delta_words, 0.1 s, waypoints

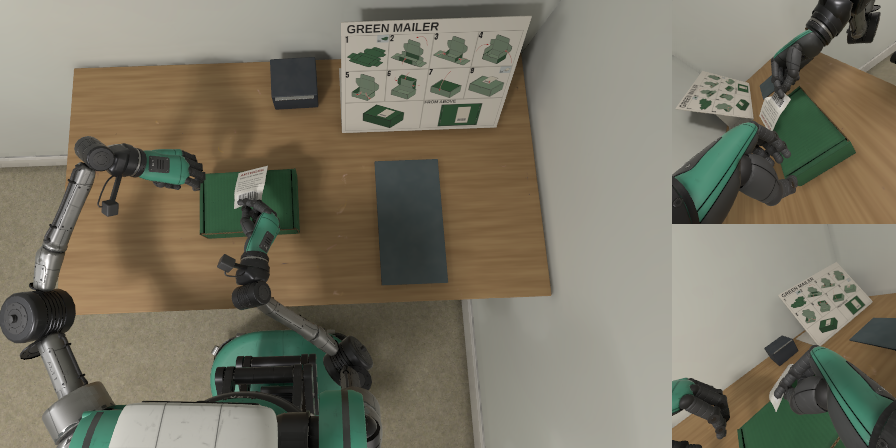R -206 961 227, -56 42 71, 75 -8 65, 0, tips 7 54 118, 19 41 120, 6 46 63, -10 43 56, -22 42 51. L -345 977 269, 0 100 0, -100 0 -6, 26, tips 15 -26 124, 21 -67 126, 4 -67 126, -12 -68 122, -27 -70 109. Base. Camera 1928, 0 98 18, 100 0 0

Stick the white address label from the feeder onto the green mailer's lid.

R down 9 near 2 cw 1 tipleft 3 open 1t510507498i501495497m500500500r500500500l500500500 L right 1 tipaway 0 close 1t500500500i500501500m500499500r500499500l500501500 B500500500
